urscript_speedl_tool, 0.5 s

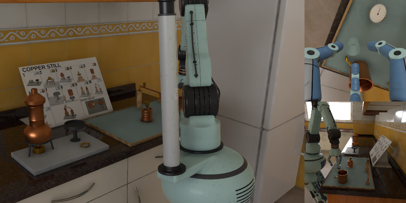R 165 539 1614, -1 100 0, -70 0 72, 53, tips 0 -34 147, 30 18 147, -30 17 146. Base. Camera 630, 1 31 95, 100 -3 0

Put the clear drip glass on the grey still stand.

speedl(in_tool([-0.019, -0.003, 0.016, 0.00, 0.01, 0.00]), a=5)
rq_move(160)
set_thumb([0.000, 0.000, 0.000])
set_index([0.000, 0.000, 0.000])
set_middle([0.000, 0.000, 0.000])
set_base([0.000, 0.000, 0.000])
